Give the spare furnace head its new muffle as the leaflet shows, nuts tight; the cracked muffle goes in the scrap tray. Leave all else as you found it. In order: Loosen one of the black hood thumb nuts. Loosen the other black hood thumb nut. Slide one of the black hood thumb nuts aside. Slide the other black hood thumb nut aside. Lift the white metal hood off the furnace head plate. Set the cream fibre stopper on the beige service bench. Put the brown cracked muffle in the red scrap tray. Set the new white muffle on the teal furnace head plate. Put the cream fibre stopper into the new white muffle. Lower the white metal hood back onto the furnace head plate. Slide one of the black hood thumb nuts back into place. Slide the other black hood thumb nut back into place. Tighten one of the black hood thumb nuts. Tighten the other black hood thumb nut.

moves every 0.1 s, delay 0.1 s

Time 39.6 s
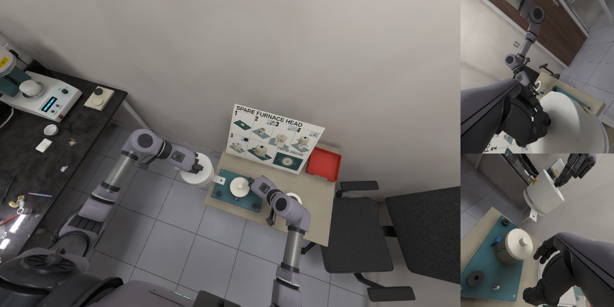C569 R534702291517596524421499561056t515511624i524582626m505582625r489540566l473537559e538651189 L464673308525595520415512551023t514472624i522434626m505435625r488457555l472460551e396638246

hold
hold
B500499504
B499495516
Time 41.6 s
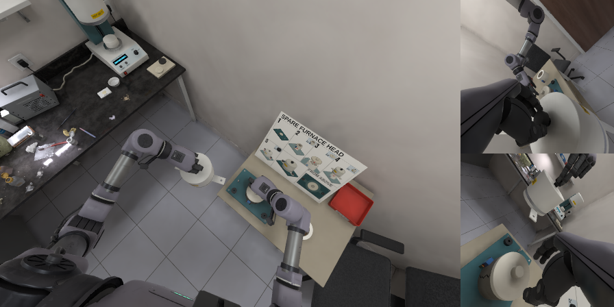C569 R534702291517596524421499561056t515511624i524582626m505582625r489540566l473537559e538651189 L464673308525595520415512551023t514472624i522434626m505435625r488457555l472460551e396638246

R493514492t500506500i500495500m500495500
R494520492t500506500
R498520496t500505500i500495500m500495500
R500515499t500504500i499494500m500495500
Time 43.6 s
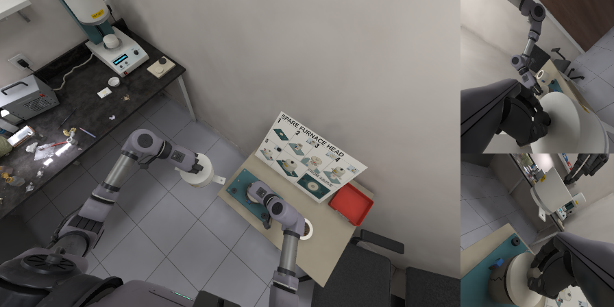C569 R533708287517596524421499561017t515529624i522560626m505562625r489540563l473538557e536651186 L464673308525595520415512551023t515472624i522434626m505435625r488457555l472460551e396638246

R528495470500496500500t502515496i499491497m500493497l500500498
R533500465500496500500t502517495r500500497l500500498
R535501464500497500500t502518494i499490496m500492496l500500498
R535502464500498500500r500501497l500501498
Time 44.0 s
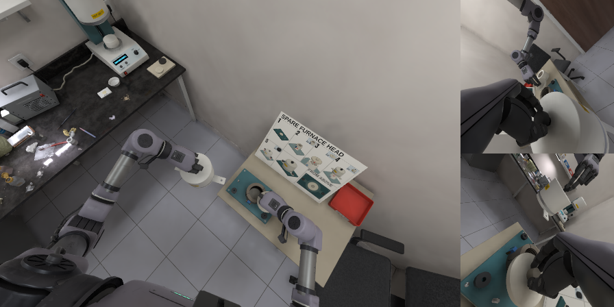C569 R545706274516596525418499557016t515529624i522559626m505562625r489540559l473537554e548649175 L464673308525595520415512551023t515472624i522434626m505435625r488457555l472460551e396638246

R535502463l500501498
R535502463t502518495m500492497l500501498
R534503463500501500500r500501499
R534503464500503499500
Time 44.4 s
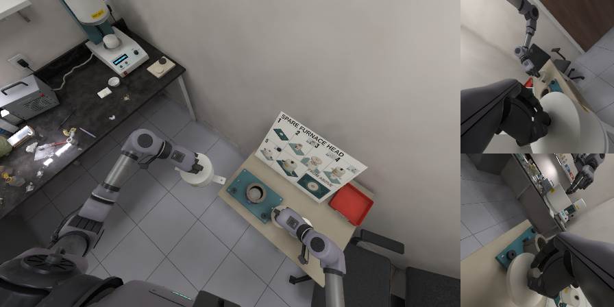C569 R561706258515596525417498556016t515529624i522559626m505562625r488541557l473539552e566642161 L464673308525595520415512551023t515472624i522434626m505435625r488457555l472460551e396638246

R535502463500504499500r500501499l500501499
R534502464500505500500
R533502464500507500500
R534503464500508499500
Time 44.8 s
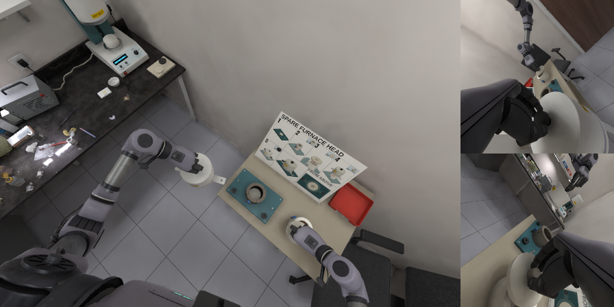C569 R576707242516596524421498562016t515529624i522559626m505562625r488542556l472539551e580629148 L464673308525595520415512551023t515472624i522434626m505435625r488457555l472460551e396638246

R534502464500509499500
R534502464500511499500
R532506466500511499500
R528516469500509499500
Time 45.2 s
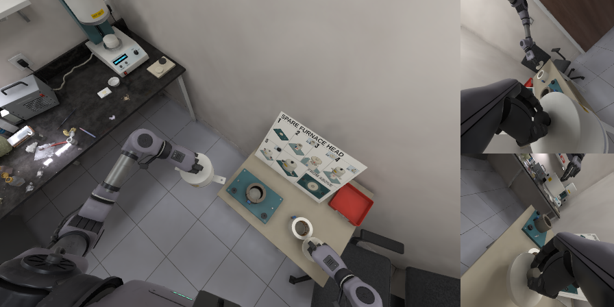C569 R592708226520596521431499573016t515529624i522559626m505562625r488542556l472540551e589615139 L464673308525595520415512551023t515472624i522434626m505435625r488457555l472460551e396638246

R521527476500507499500
R510538488500504499500
R502541498500502500500
R498532502
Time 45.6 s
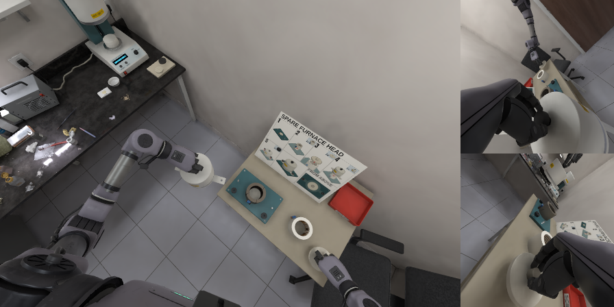C569 R600721217522596519438499578016t515529624i522559626m505562625r488542556l472540551e583619138 L464673308525595520415512551023t515472624i522434626m505435625r488457555l472460551e396638246

R499522501
R499511500
R499505500
hold
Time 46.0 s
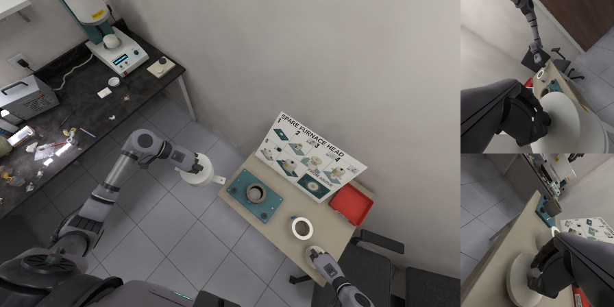C569 R599730217522596519438499579016t515529624i522559626m505562625r488542556l472540551e577628144 L464673308525595520415512551023t515472624i522434626m505435625r488457555l472460551e396638246

R500500500 Lt505460481m500517492
hold
hold
Rt502511497i500494498m500495498
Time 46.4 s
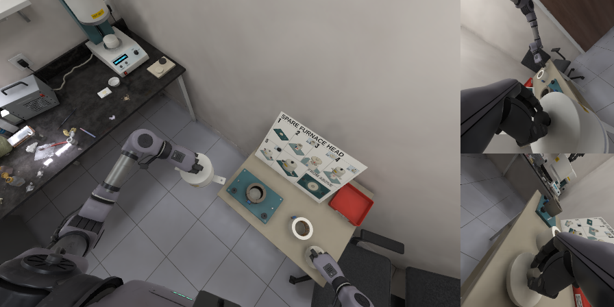C569 R599730217522596519438499579016t514529624i522559625m505562625r488542556l472540551e577628144 L464673308525595520415512551023t515472624i522434626m505435625r488457555l472460551e396638246

R500501500t500502500i500499500m500499500
Rt500499500i500501500m500501500
R500500500
Rt500499500i500501500m500501500
R500498501i500501500m500501500
R500490501t500496500i500504500m500504500
R500481500t500493500i501510500m500507500r500499504l500499503
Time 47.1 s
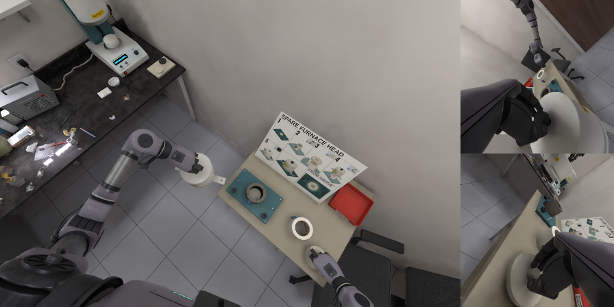C569 R599730217522596519438499579021t514527625i522561626m505564626r488542556l472540551e577628144 L464673308525595520415512551023t515472624i522434626m505435625r488457555l472460551e396638246

R500470500t501491500i501513500m500510500r500499505l500499504
R497462504t501490500i501513500m500511500r500500506l500499505
R488464513501498500500t500490500i501512500m500511500r500499506l500499505
R479471523501497500500t500489500i501511500m500511500r500499505l500499504
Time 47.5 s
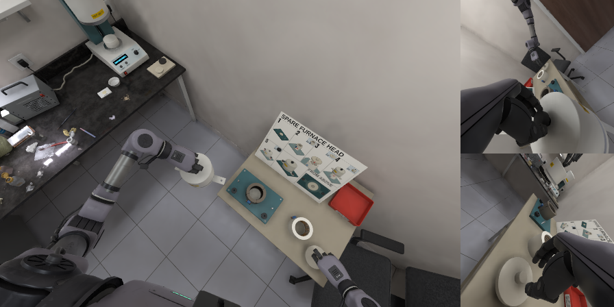C569 R599717218522596518438499579040t515518625i523574626m505573626r488541561l473538555e584618138 L464673308525595520415512551023t515472624i522434626m505435625r488457555l472460551e396638246

R471483531501496501500t500489500i501511500m500511500l500499503
R468494535501495501500t500489500i501511500m500511500
R466499537501495501500t500489500i501511500m500512500l500500501
R468500536501496502500t500488500i501511500m500512500
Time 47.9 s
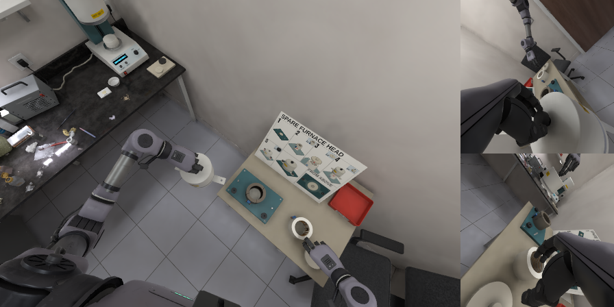C569 R587709230521595521434498575067t515505625i524588626m505587626r489540566l473537559e585619139 L464673308525595520415512551023t515472624i522434626m505435625r488457555l472460551e396638246

R467499536501496502500t500489499i501511500m500511500
R466499536501495502500t500490498i501510499m500511500
R467499536501495501500i501507498
R467499536500495501500
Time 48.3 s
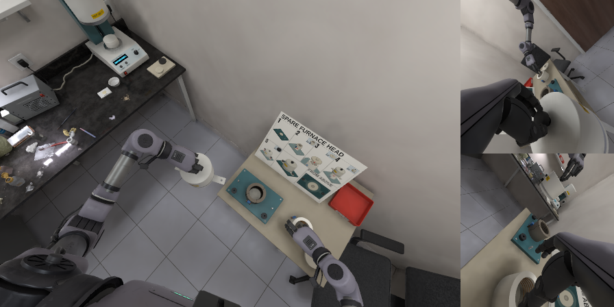C569 R572709246518595524429496570096t515491624i526602625m505602626r489540566l473537559e575631148 L464673308525595520415512551023t515472624i522434626m505435625r488457555l472460551e396638246

R467499535500496502500
R467499536501496502500
R467499536501495501500
R467499536501495501500
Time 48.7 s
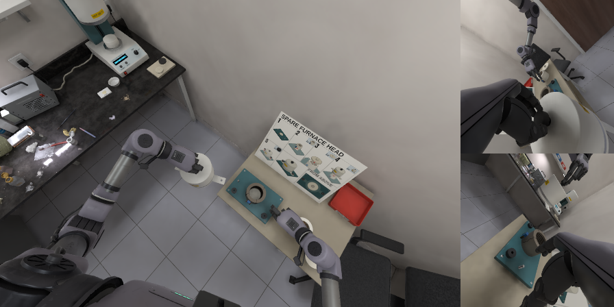C569 R558709261516595526425495566096t515488623i526602626m505606626r489540566l473537559e562643160 L464673308525595520415512551023t515472624i522434626m505435625r488457555l472460551e396638246

R468499535501496501500
R468499535501496501500
R467499535501495501500
R469502533501495501500
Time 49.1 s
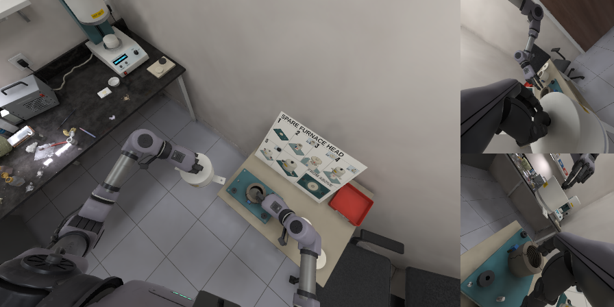C569 R543709277513595528420493560096t515488623i526602626m505606626r489540566l473537559e547649175 L464673308525595520415512551023t515472624i522434626m505435625r488457555l472460551e396638246

R478513524
R488523513500499501500
R495526504
R499523501
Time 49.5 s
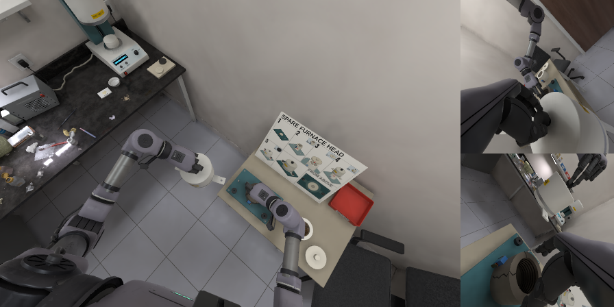C569 R533714288511595529418492556096t515488623i526602626m505606626r489540566l473537559e539651187 L464673308525595520415512551023t515472624i522434626m505435625r488457555l472460551e396638246

R500515500
R501507500
Rt501501500i500503499
Ri500503499
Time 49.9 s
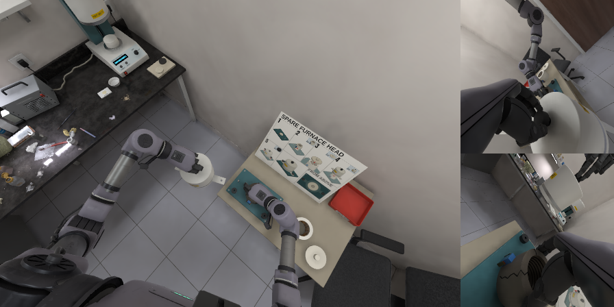C569 R532721288510595529418492556096t514487623i526604625m505606626r489540566l473537559e539651189 L464673308525595520415512551023t515472624i522434626m505435625r488457555l472460551e396638246

R501501500i500503499
hold
hold
Rt500509501i500496501m500497499
Rt500511502i499494502m500496500
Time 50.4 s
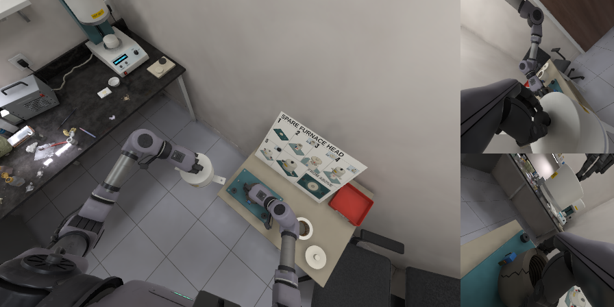C569 R533721288510595529418492556096t515488623i526607624m505606626r489540566l473537559e540651189 L464673308525595520415512551023t515472624i522434626m505435625r488457555l472460551e396638246

Rm500496499
Rt500502501i500498501m500495500 Lt504460481i498524490
Rm500495500
Rt500509502i500495502m500498501
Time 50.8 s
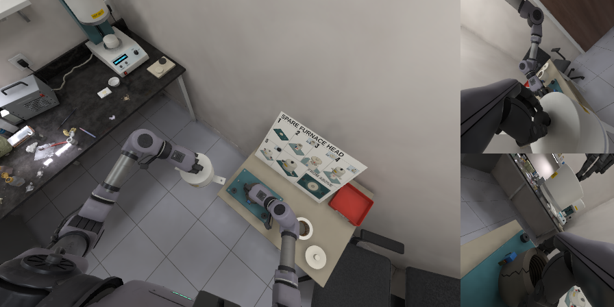C569 R533721288510595529418492556095t515493624i526605625m505602625r489540566l473537559e540651189 L464673308525595520415512551023t515472624i522434626m505435625r488457555l472460551e396638246

Rt500523502i499490503m500493501r500500498l500500498
Rt501534501i499484504m500488501r500500497
R500495500t502535500i499483504m500485500l500500497
R500485501i499482504r500500497 Lt508460482m500518492
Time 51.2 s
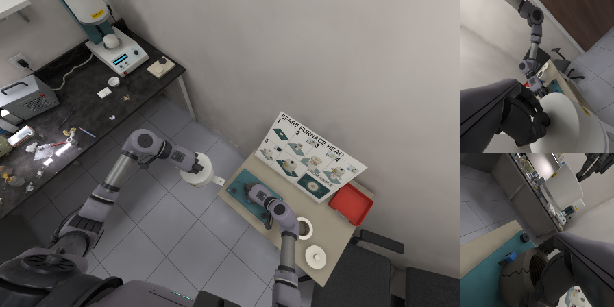C569 R533721288510595529418492556091t514496624i526604625m505601626r489540563l473538558e540651189 L464673308525595520415512551023t513472624i522434625m505435625r488457555l472460551e396638246

R500474501r500500497l500500498
R500465500l500500498
R506465498500501500500i499484503m500485500r500500497l500500498
R516469495500503500500
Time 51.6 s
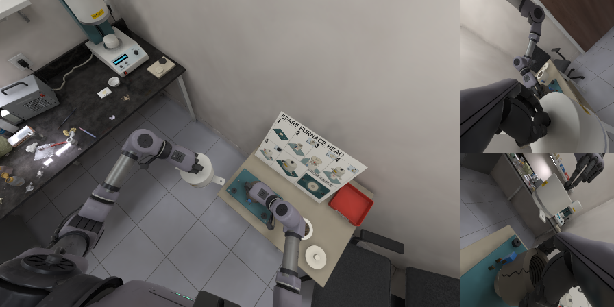C569 R533709288511595529418492556091t514496624i526603625m505600626r489540560l473538555e539651186 L464673308525595520415512551023t514473624i522434625m505435625r488457555l472460551e396638246

R529478490500505500500r500501497l500501498
R541491485500507500500
R548499483500509500500
R549501483500509500500t503533500i499486503m500484500r500501499l500501498
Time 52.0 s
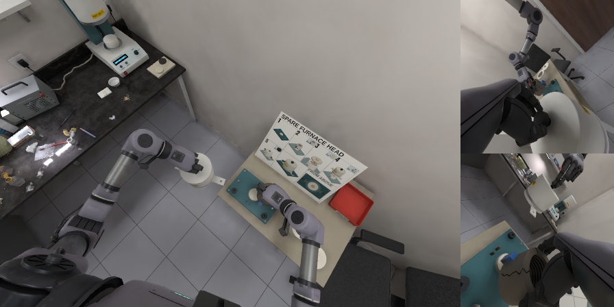C569 R547701283513595528423492563090t515496624i525601625m505601626r488541557l473538553e549650179 L464673308525595520415512551023t514473624i522434625m505435625r488457555l472460551e396638246

R549501482500509500500
R549501482500509500500
R548501482500509500500
R549501482500510499500
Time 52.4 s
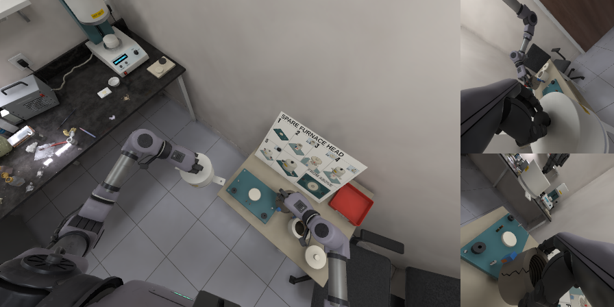C569 R569702275516595526433491573090t515496624i526602625m505601626r488542556l472539551e568645170 L464673308525595520415512551023t514473624i522434625m505435625r488457555l472460551e396638246

R549501482500510499500
R548501483500509499500
R549501483500509499500
R548501483500509499500
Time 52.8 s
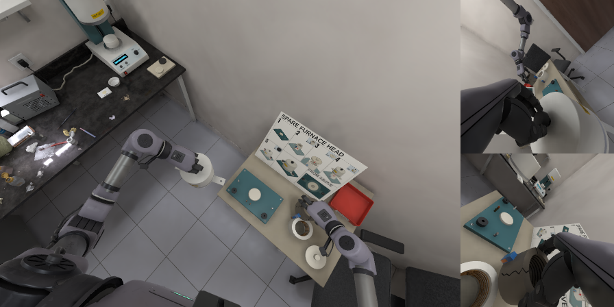C569 R591702267520595523444492582090t515496624i526602625m505601626r488542556l472539551e584636163 L464673308525595520415512551023t514473624i522434625m505435625r488457555l472460551e396638246

R548502483500509499500
R548502485500509499500
R550503490500510499500
R551503498500510499500
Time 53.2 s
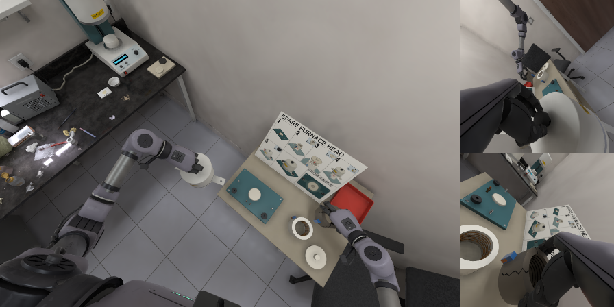C569 R610703260523595520454492589090t515496624i526602625m505601626r488542556l472539551e594628160 L464673308525595520415512551023t514473624i522434625m505435625r488457555l472460551e396638246

R551504507500510500500
R547506517500509500500
R545507525500509499500
R540507530500509499500
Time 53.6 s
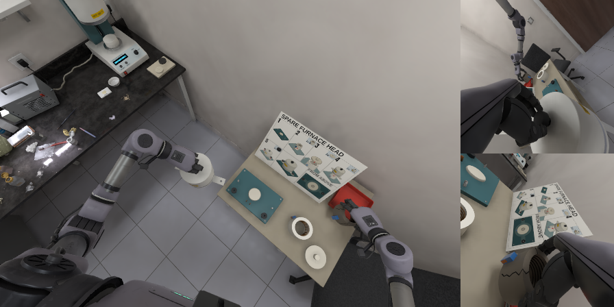C569 R635705264525595516470492595090t516496624i526602626m505601626r488542556l472539551e598629169 L464673308525595520415512551023t514473624i522434625m505435625r488457555l472460551e396638246

R536507529500508499500
R528505525500506499500 Lt508460481
R518504518500504499500
R508502510
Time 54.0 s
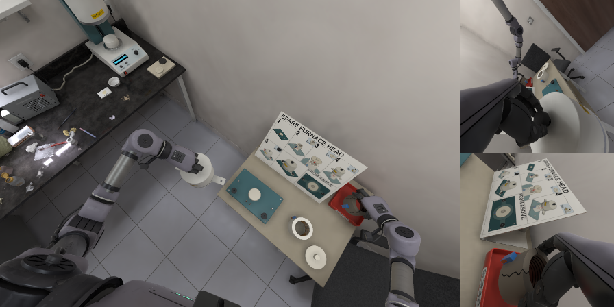C569 R650708275527595514480492598090t516496624i526601626m505601626r488542556l472539551e599632187 L464673308525595520415512551023t515473624i522434625m505435625r488457555l472460551e396638246

R502501504t501533500i499486503r500501499l500501500
hold
hold
hold
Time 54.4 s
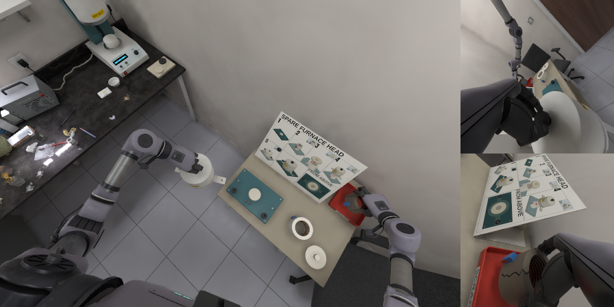C569 R651708276528595513481492598090t515496624i526602625m505601626r488543556l472540551e599633191 L464673308525595520415512551023t517473624i522434625m505436625r488457555l472460551e396638246

Lt504459481m500516493
R500504499
R502511498
R503520498
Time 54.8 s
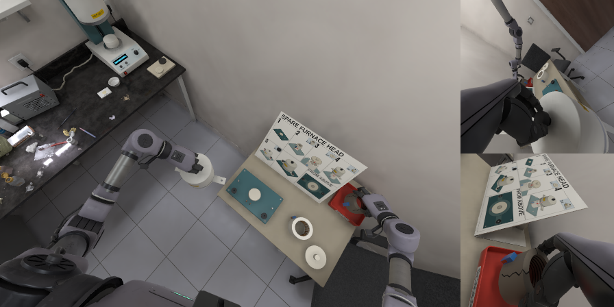C569 R651710276528595513481492598090t515496624i526602625m505601626r488543555l472540551e599633192 L464673308525595520415512551023t516473624i522434625m505436625r488457555l472460551e396638246

R502528498
R500528499
R500522500
R501514501
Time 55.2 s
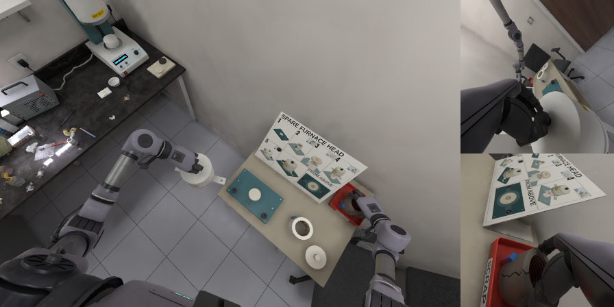C569 R652720275527595514481492598090t515496624i526602625m505601626r488543555l472540551e596635201 L464673308525595520415512551023t516473624i522434625m505435625r488457555l472460551e396638246

R501508501
hold
hold
hold
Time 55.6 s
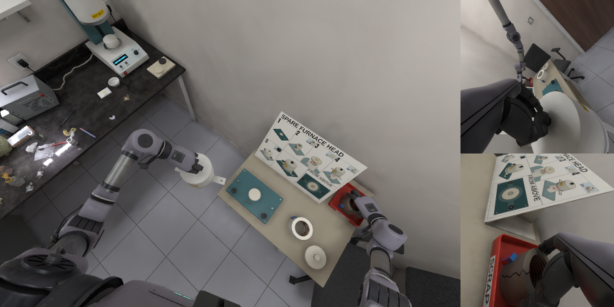C569 R652724276528595513481492598090t514496624i526602625m505601626r488543555l472540551e595635207 L464673308525595520415512551023t516473624i522434625m505435625r488457555l472460551e396638246

R499502499t501517502i500493502m500492501
Rt501500500i500499500m500499500
Rt500499500i500499500m500501500
Ri500499500
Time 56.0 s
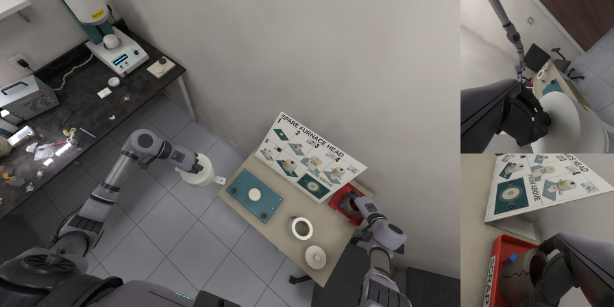C569 R652724276528595513481493598093t514494624i526603625m505602626r488543555l472540551e595635207 L464673308525595520415512551023t516473624i522434625m505435625r488457555l472460551e396638246

R499501499t500500501i500501500m500501500 Lt504460481i498524491
Rm500501500
Rt501497499i500502499m500503500
Rt501498499m500503500
